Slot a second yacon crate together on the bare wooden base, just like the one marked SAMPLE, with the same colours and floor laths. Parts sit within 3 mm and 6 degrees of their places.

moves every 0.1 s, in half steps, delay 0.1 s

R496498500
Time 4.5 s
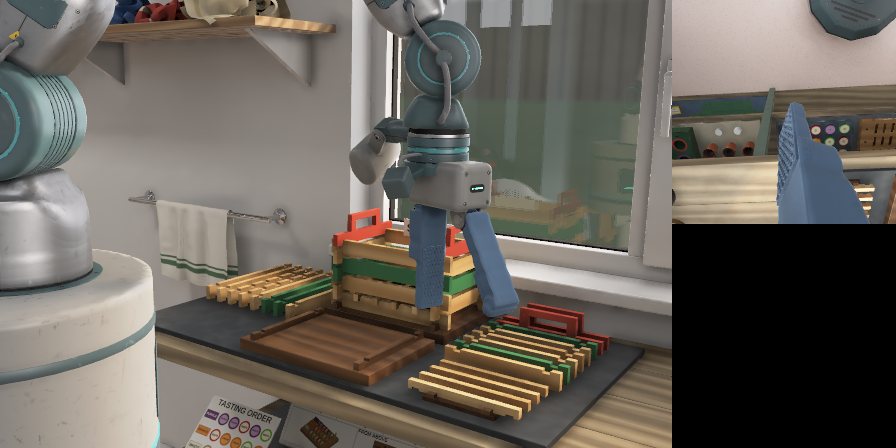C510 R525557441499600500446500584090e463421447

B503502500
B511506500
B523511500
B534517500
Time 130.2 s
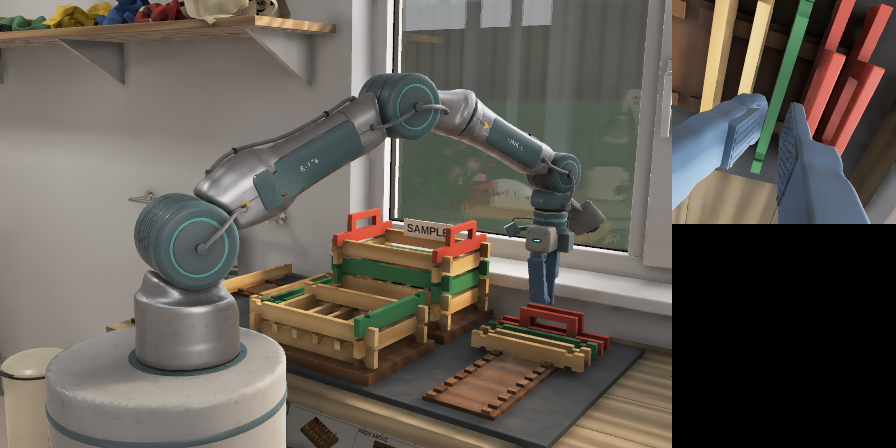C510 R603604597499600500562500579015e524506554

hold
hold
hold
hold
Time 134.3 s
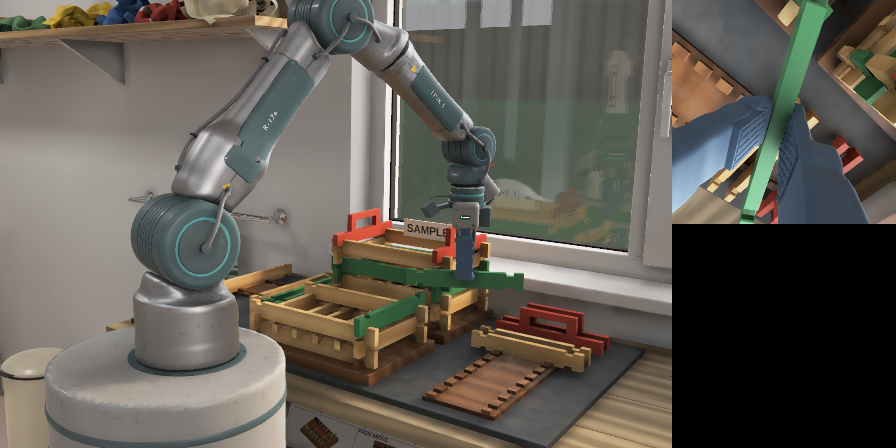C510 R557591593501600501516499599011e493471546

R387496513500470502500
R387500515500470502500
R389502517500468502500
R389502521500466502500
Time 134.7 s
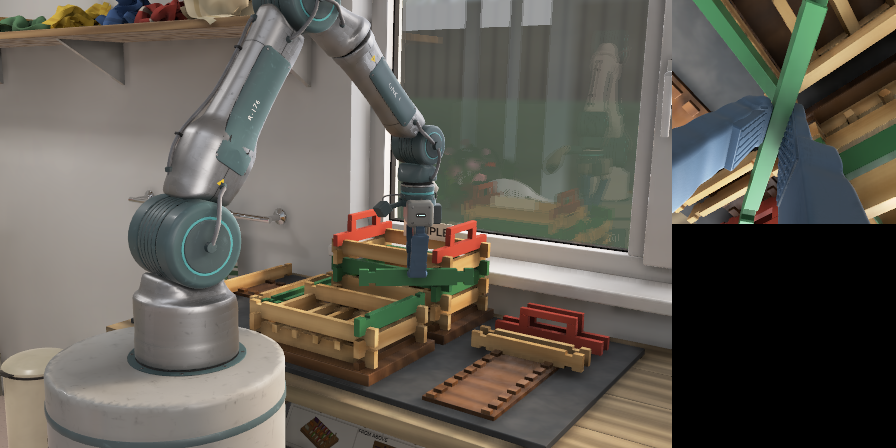C510 R534591596501600501494499600011e481464545

R391502525500466502500
R392500531500466502500
R394500533500464502500
R396500537500462502500
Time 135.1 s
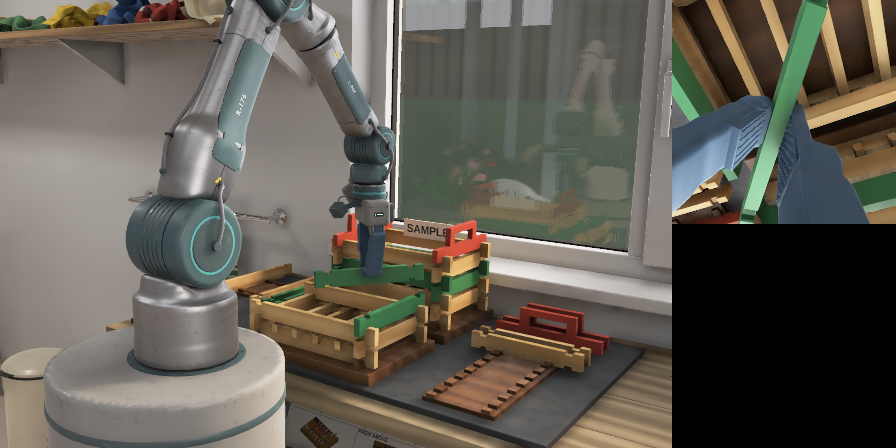C510 R512592602501600500469500595011e471461546

R400502539500460502500
R402502541500460504500
R404502540500462504500
R410502538502462502500
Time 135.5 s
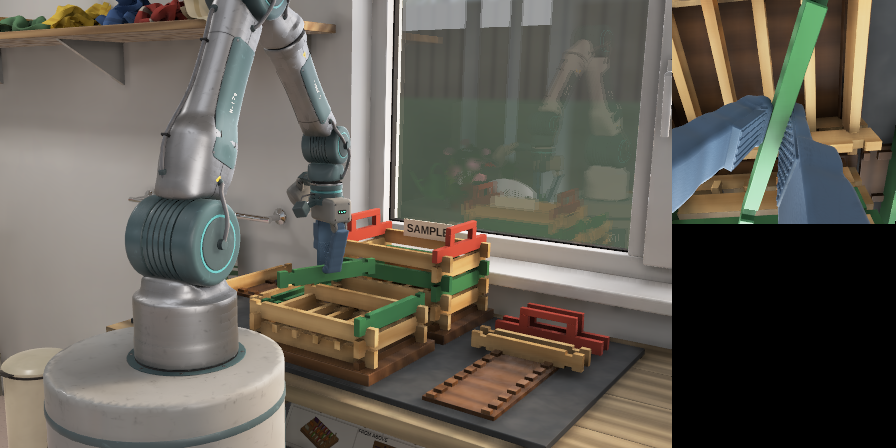C510 R492592610500600499444501583011e463461549

R418504536502462502500
R433508529502462502500
R449514524500466502500
R471518513500478502500
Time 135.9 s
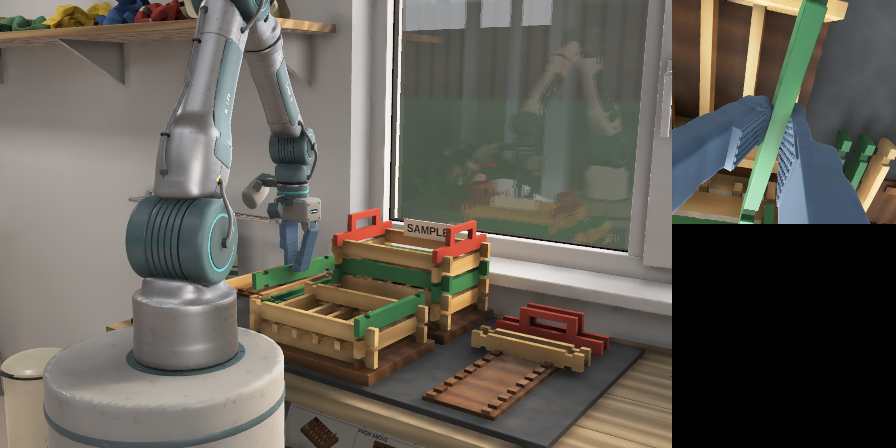C510 R477595616500600500424500565011e458461553

R490522506
R498514498
hold
hold
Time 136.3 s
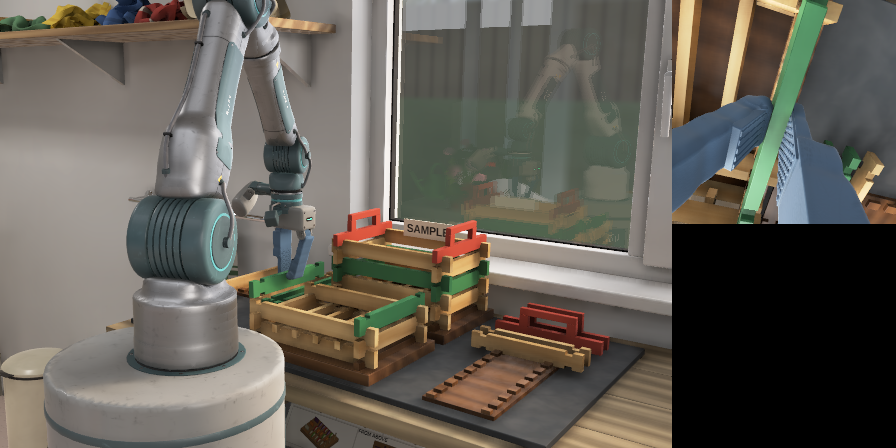C510 R476598617499600499422500562011e458463555

hold
R500498500
hold
R500502498
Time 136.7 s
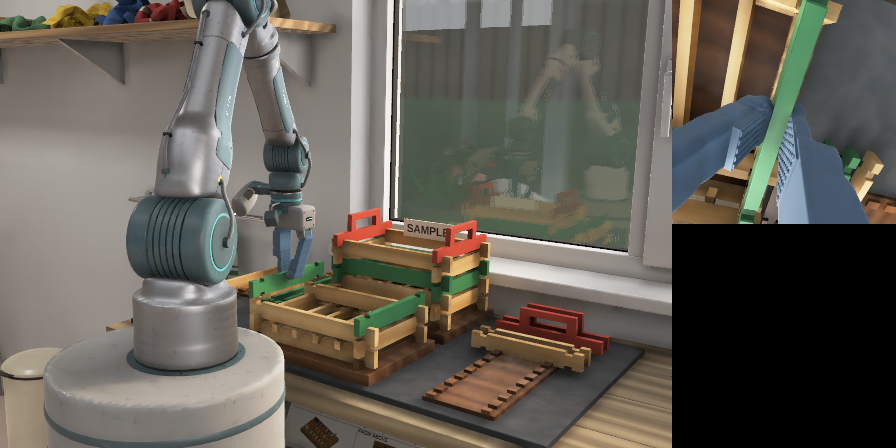C510 R476598617499600500422500562011e458463555

R500512498502498500500
R500518498
R500520498
R500518498
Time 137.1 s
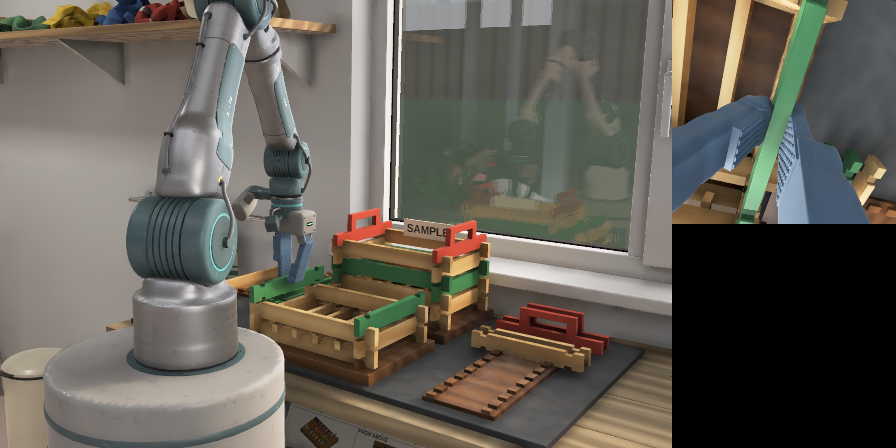C510 R476601617499600500421499561011e459464557

R500516496
R498510496
hold
hold
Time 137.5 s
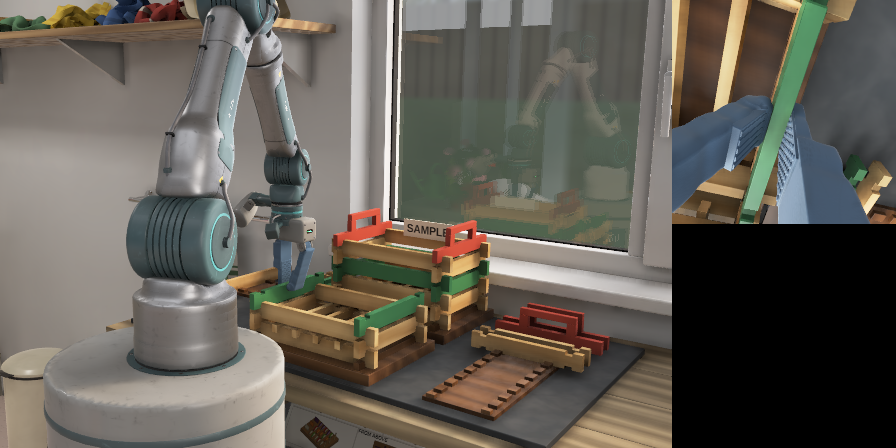C510 R476604617499600500421499561011e459465560

R498498500500500500510
R498498500500500500509
R498498500
hold
R498496498
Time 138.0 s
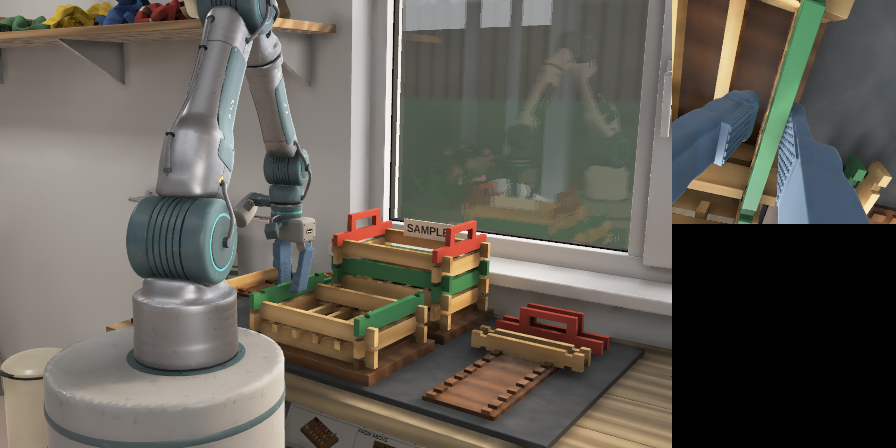C510 R476604618499600500421499561020e459465560

hold
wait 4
R502498496
hold
R500498496
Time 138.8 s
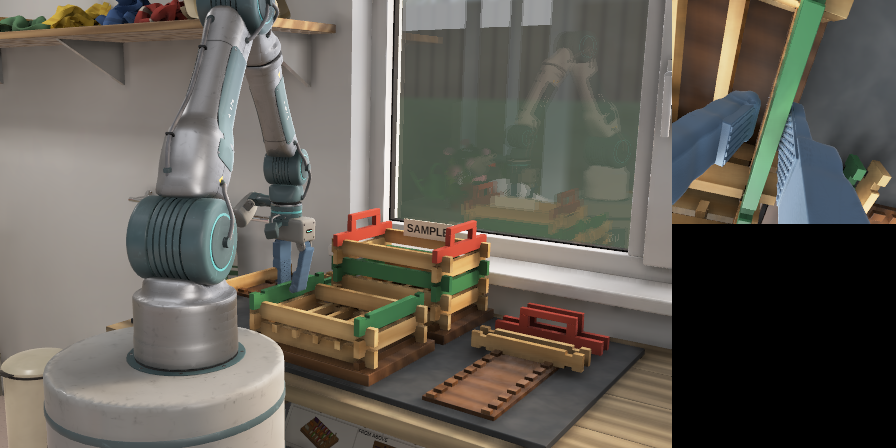C510 R476604618499600500421499561020e459465560

hold
hold
R500470496
R500446500
R499442516
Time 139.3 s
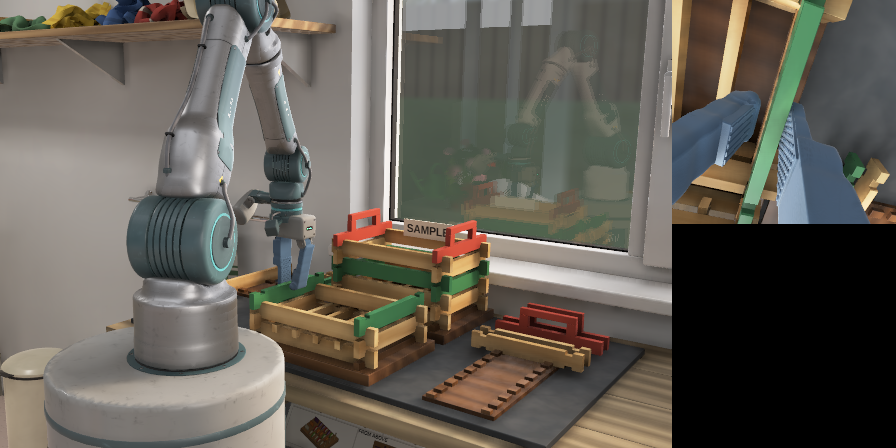C510 R476599618499600500421499561020e458463556

R500460538
R503478562
R504490576
R508500588
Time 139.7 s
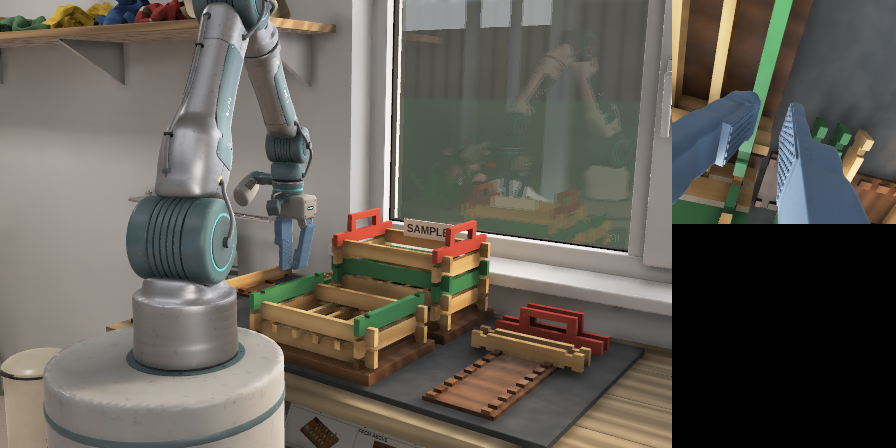C510 R476594627499600500421499561020e458464558

R510506597
R513514601
R517522603
R525528601
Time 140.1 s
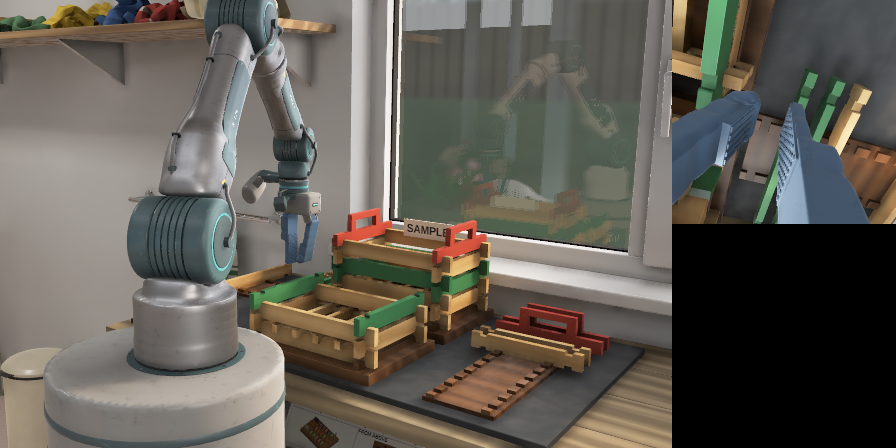C510 R479597650499600499421500561020e461476576

R529532597504502500500
R536538590
R538542580
R541546564
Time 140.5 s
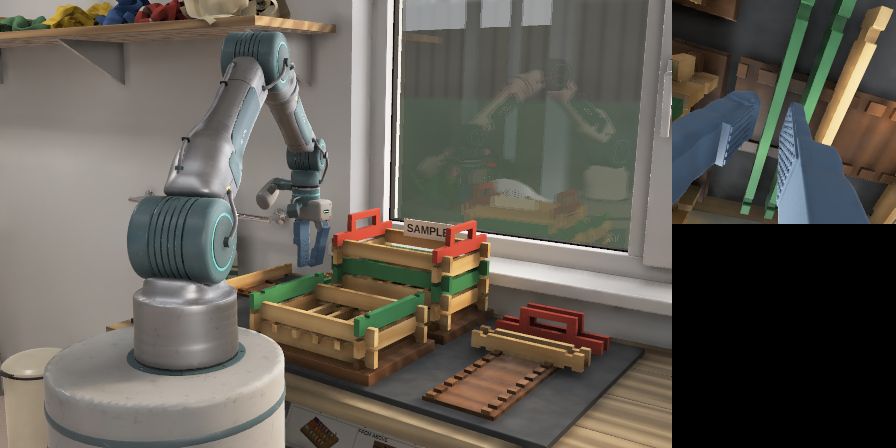C510 R486605670499600499422499562020e466493590

R538546546
R525538523
R510526506
R500512498
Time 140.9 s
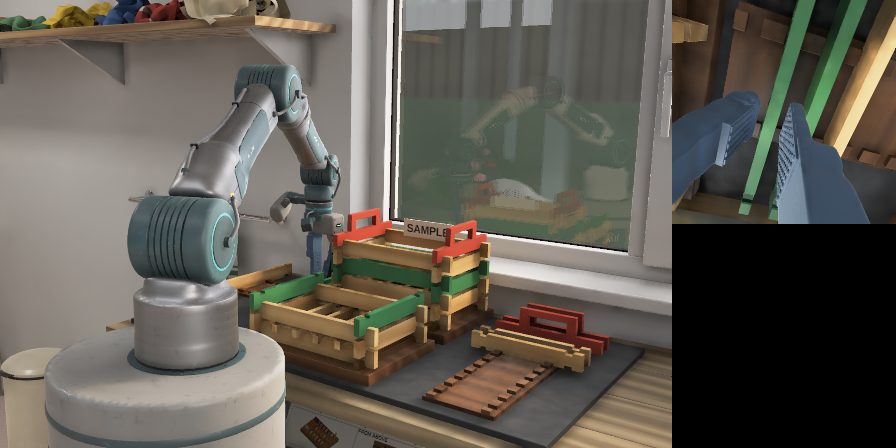C510 R491613676498600500422499562020e469502595

hold
hold
hold
R500508498
R500522498
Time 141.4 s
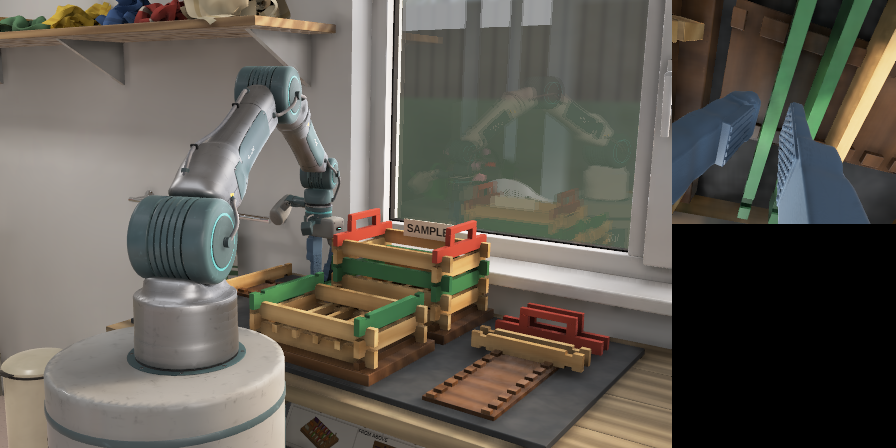C510 R491614676499600501422499562020e469503596

R498538498498500500500
R498542498
R500532496
R502516494
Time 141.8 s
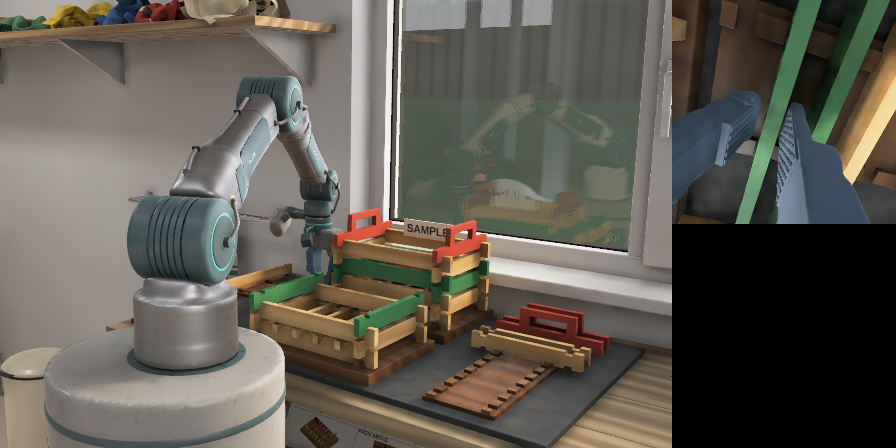C510 R491623676499600499422500562020e470508598

R502502496502500500500
hold
R500498498
R500498496500500500480
hold
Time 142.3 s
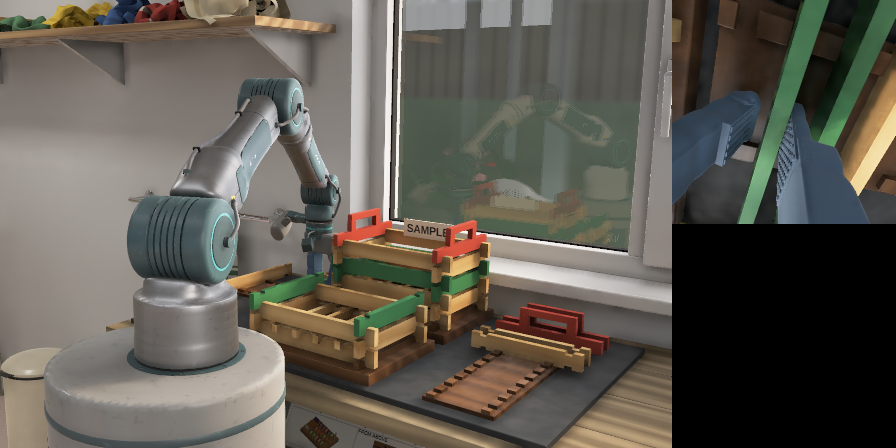C510 R492624676499600500422499562020e470508598

hold
hold
hold
hold
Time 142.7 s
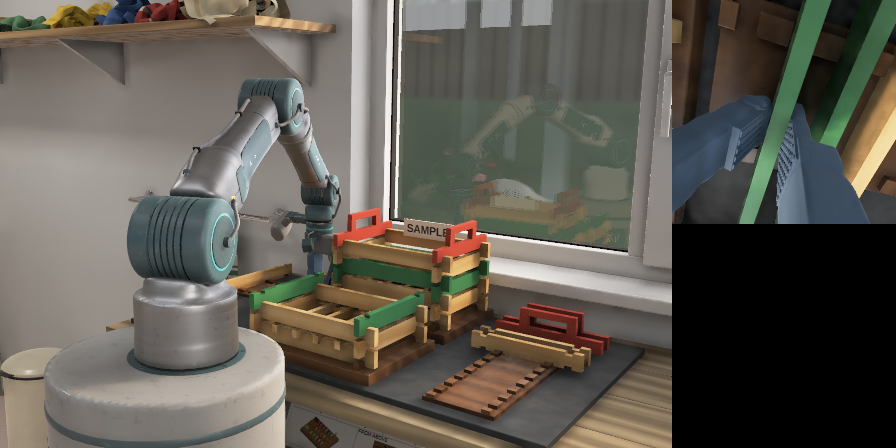C510 R492624676499600500422499562011e470508598

R498460498
R494426496
R476410489502506500500
R455422478500514500500
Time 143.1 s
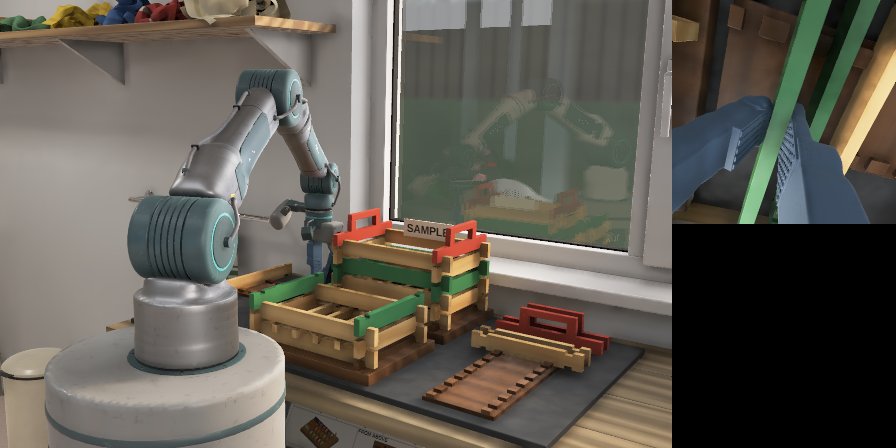C510 R490613675499600501423499563011e468501595

R437430469498522500500
R428436457498526500500
R423444444500532500500
R423448434500534500500
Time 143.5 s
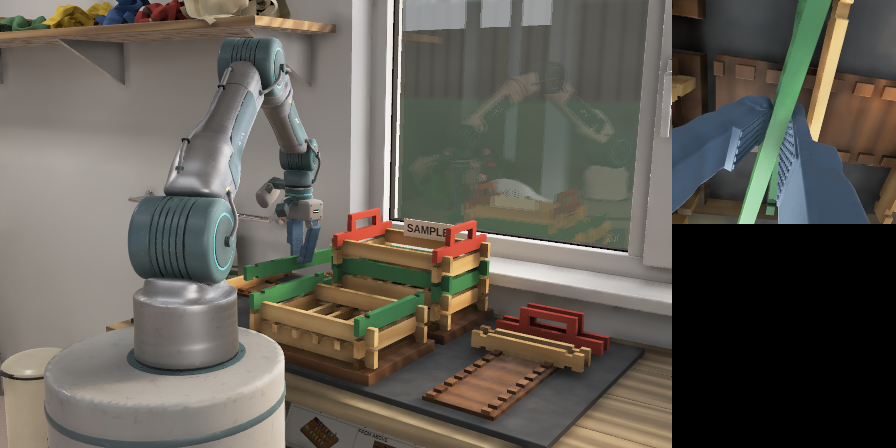C510 R478602669499600501433499574011e462491589

R428454423498536502500
R436460413498538502500
R452468404498540502500
R471472395498538500500
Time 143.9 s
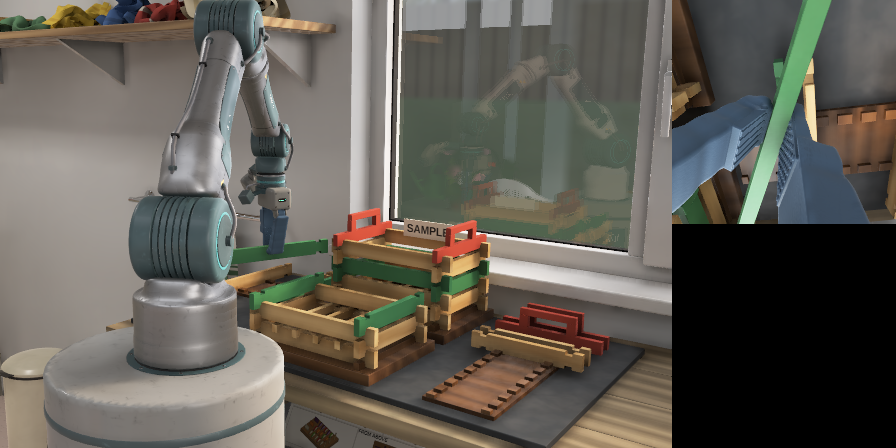C510 R463592651499600501459499591011e453473572

R491478389498538500500
R505480388498538500500
R521486389498540502500
R531488391498540502500
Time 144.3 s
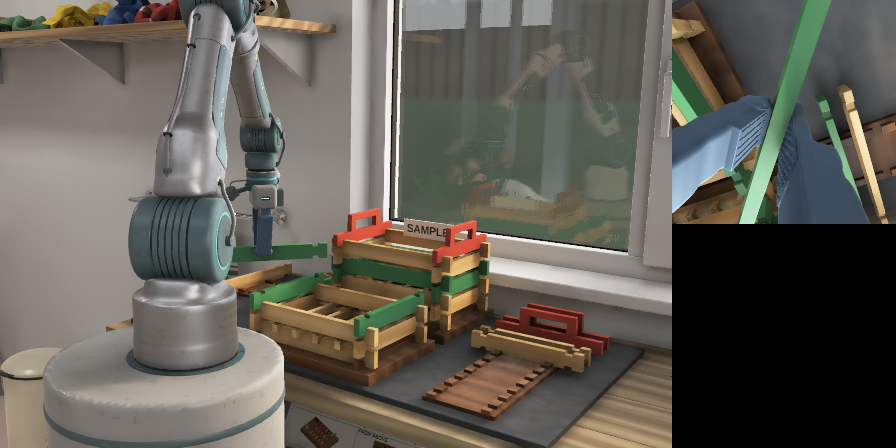C510 R464589628499600501486499599011e452462556

R541490394498538500500
R547492396498538498500
R553496396498538498500
R557498401498538500500
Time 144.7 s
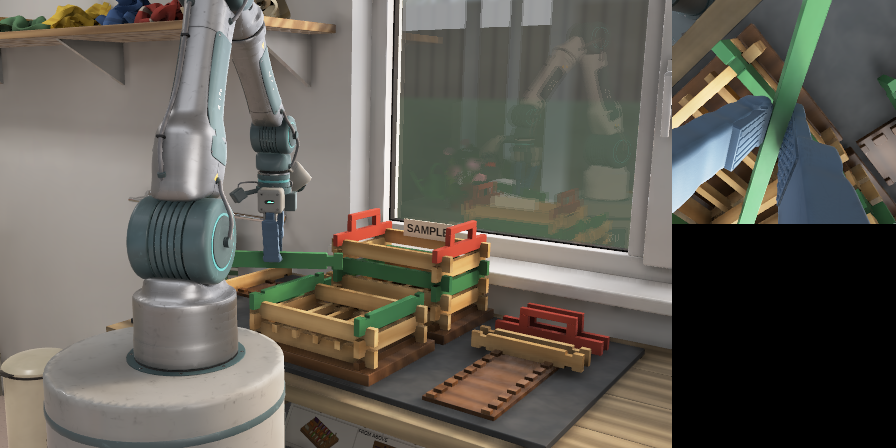C510 R473588607499600501514499599011e454456541

R559498405498538500500
R558500411498540498500
R556504419498540498500
R551508426498538498500
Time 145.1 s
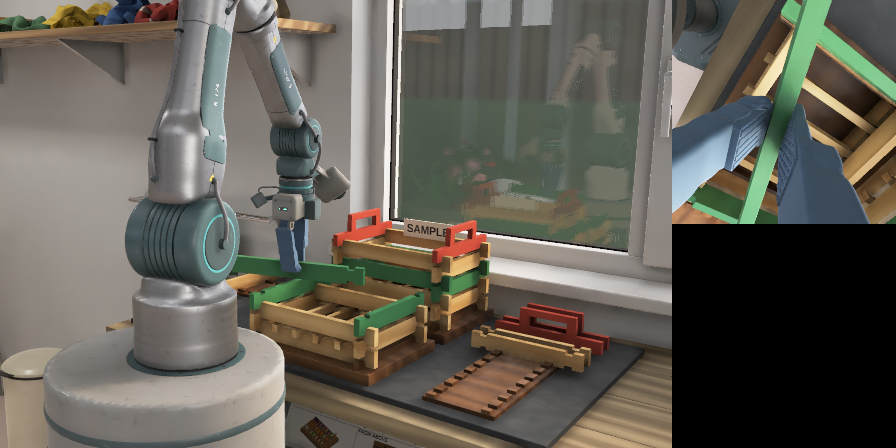C510 R484588589499600502541499591011e455454530

R545512440498538498500
R536514456498536498500
R521520475498524500500
R508524490
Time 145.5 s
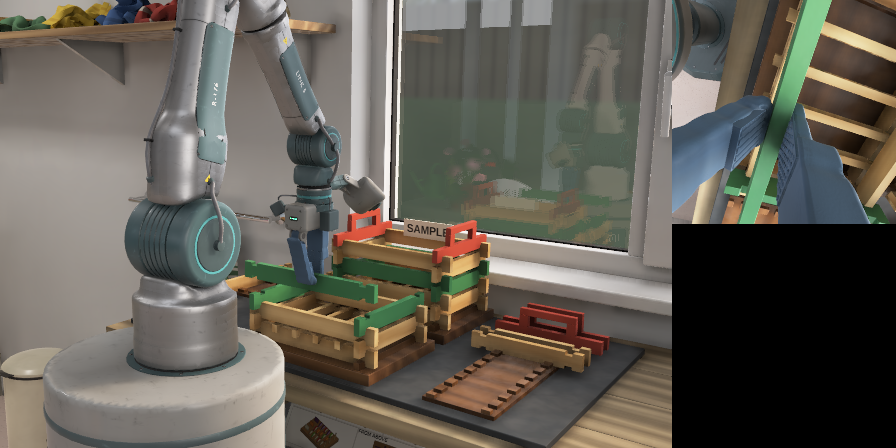C510 R492591580499600501561500579011e458454529

R500516498
hold
hold
hold
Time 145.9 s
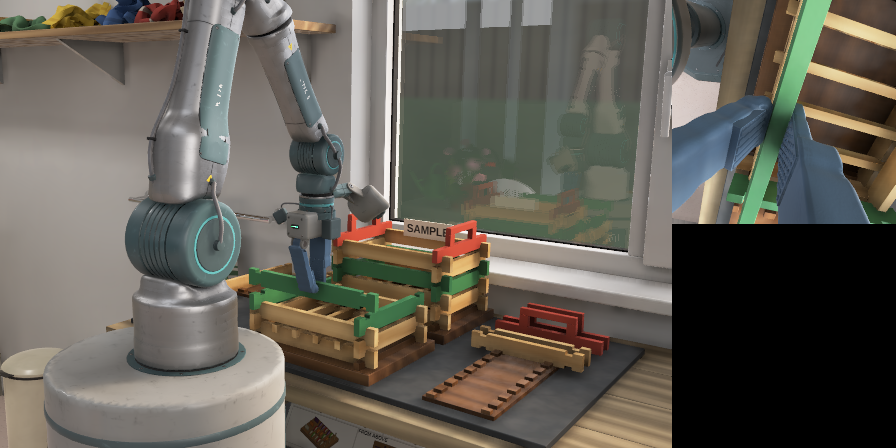C510 R492594580499600501562500579011e459454531

R500506498
R502514498
R500520498
R500518500
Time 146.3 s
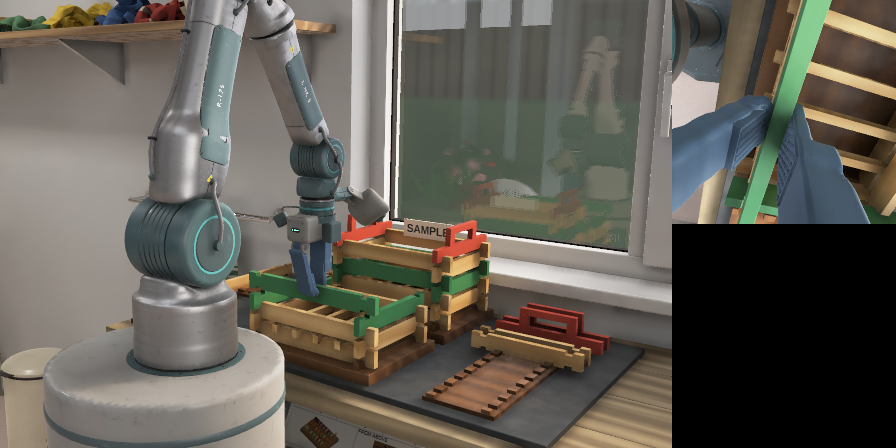C510 R492596580499600501562500579011e460455532

R498516498
R500514498
hold
R498502498500500498500
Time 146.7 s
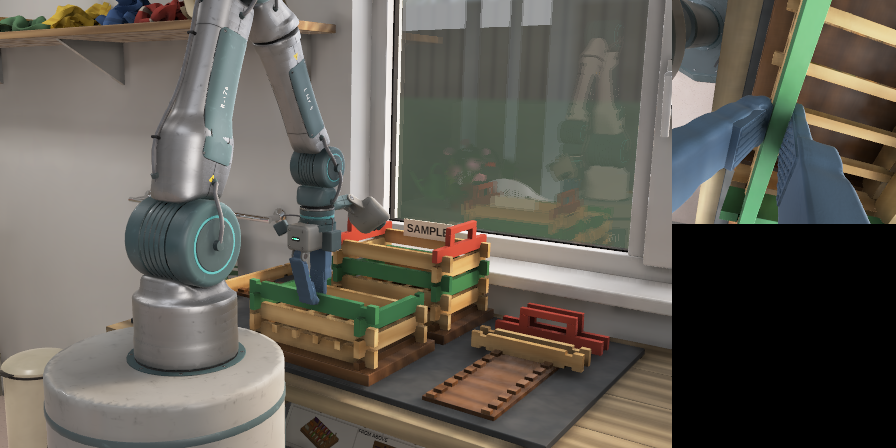C510 R492600580499600500562500579011e462456536

hold
R498498498
R500498498500500500510
R500498500500500500509
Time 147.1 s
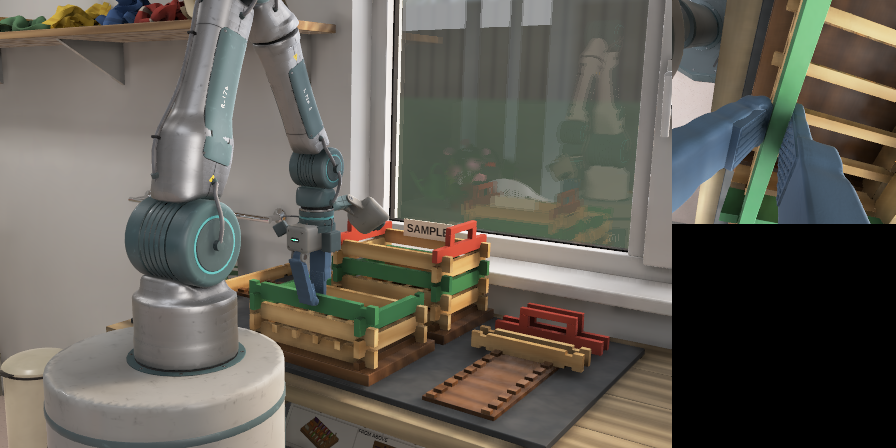C510 R492600580500600501562499579012e462456536

R502498500
hold
R500496498
hold
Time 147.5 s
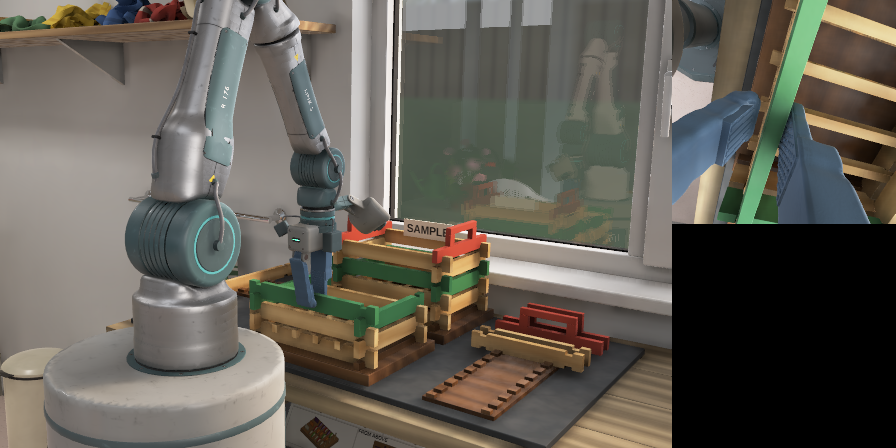C510 R492600580500600501562500579020e462456536

hold
hold
hold
R500470498
R498442502500498500500
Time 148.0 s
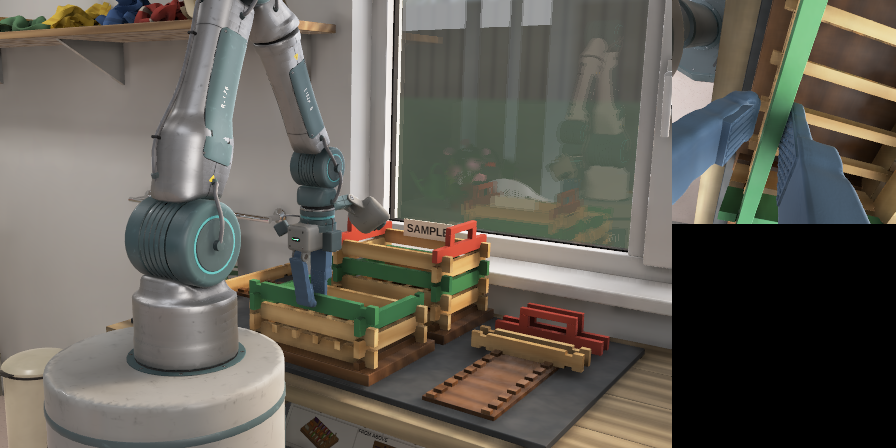C510 R492599580500600501562500579020e462456536

R495434516500484500500
R491448532500470500500
R490464552500464500500
R487472565500462500500
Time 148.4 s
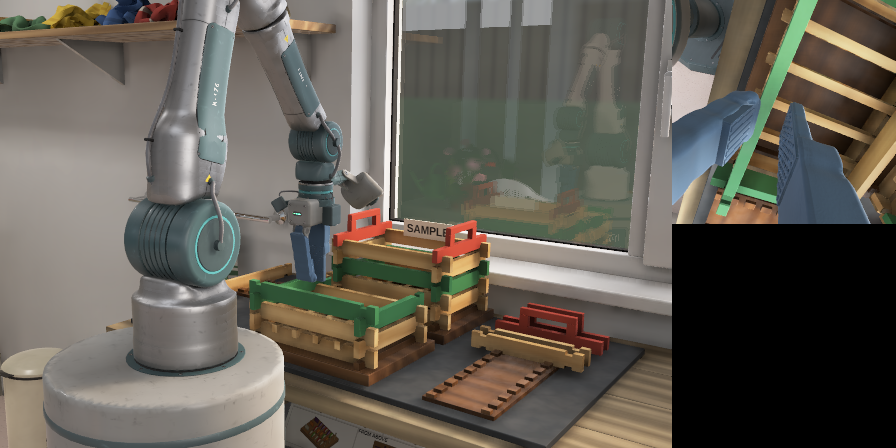C510 R491588585500600501550499586020e457454529

R485482573500460500500
R484490579500460500500
R484498583500462500500
R484502587502462502500
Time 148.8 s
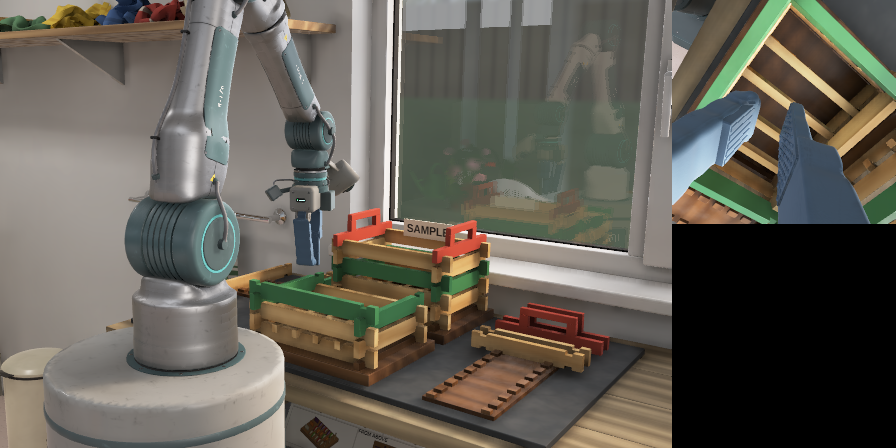C510 R488585601500600500524500597020e458455536

R484508587502462502500
R486512587502462500500
R488516588502462500500
R488518588502462500500
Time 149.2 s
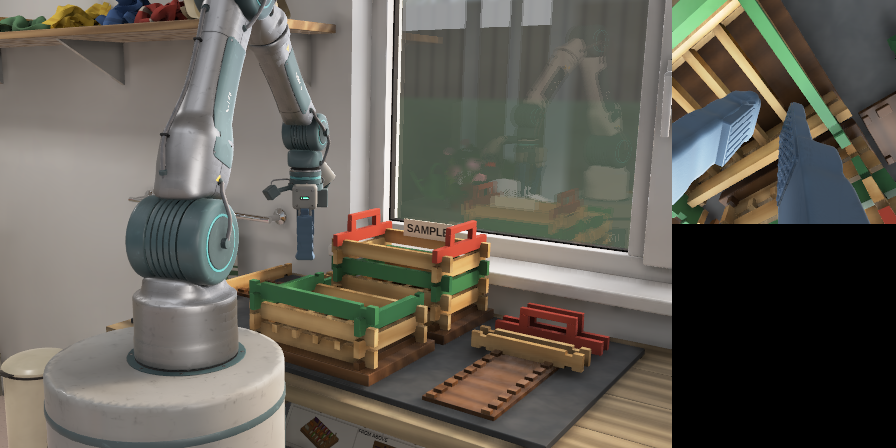C510 R485587620500600499496501600020e460460550

R490522588502462502500
R490524588502462502500
R492526588504464500500
R494526588504464500500
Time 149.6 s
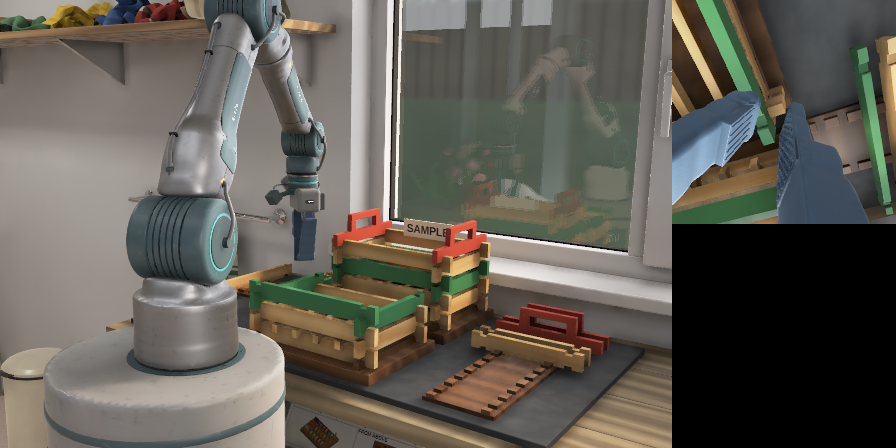C510 R483593641499600499466501594020e462471568

R496528590502464500500
R498532592502462500500
R500534590502462500500
R500534588504464500500
